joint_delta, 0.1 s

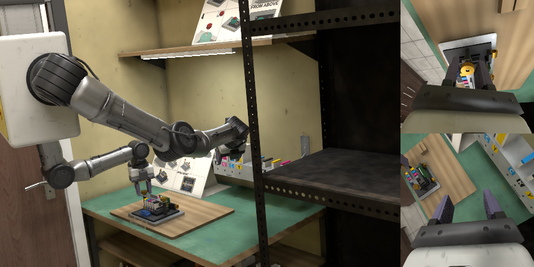R joints 50 -7 -33 42 58 -63 119, 660 87 246, 15 69 -71, 98 -21 0, 62. L joints 3 16 5 93 16 -98 78, 417 370 106, 0 -1 -100, 99 -14 0, 34. Torso joints 604. Base. Camera -185 -1355 678, 45 87 -20, 87 -47 -10

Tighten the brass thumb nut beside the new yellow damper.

L512433568499419483692500 B500500500
